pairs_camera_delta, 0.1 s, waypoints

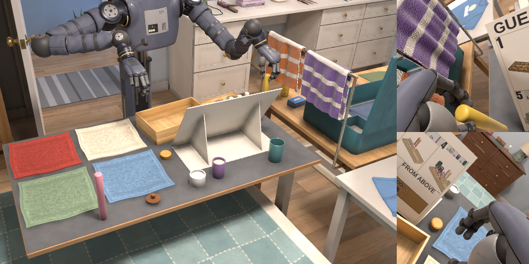R -230 -168 1705, 5 90 44, 58 33 -74, 36, tips 15 21 124, 24 72 126, 7 73 126, -10 40 66, -22 39 59. L 302 -240 1832, -2 85 53, -82 -31 47, 17, tips 15 -29 124, 24 -61 125, 6 -60 125, -10 -43 56, -22 -42 51. Base. Camera 1004, 3 -85 -53

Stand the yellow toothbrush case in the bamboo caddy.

R: position x=-1 y=+0 z=+0 thumb thumb_x=+0 thumb_y=+0 thumb_z=+0 index index_x=+0 index_y=+1 index_z=+0 middle middle_x=+0 middle_y=+0 middle_z=+0 ring ring_x=+0 ring_y=+0 ring_z=+0 little little_x=+0 little_y=+0 little_z=+0 | L: position x=-22 y=-15 z=+15 rotation rx=+0.5 ry=+1.9 rz=+1.7 grip=-14 thumb thumb_x=+2 thumb_y=-22 thumb_z=-7 index index_x=-2 index_y=+11 index_z=-4 middle middle_x=-1 middle_y=+11 middle_z=-5 ring ring_x=+0 ring_y=+0 ring_z=+0 little little_x=+1 little_y=+2 little_z=+2 | base forward=+0 left=+0 turn_left=+0.0
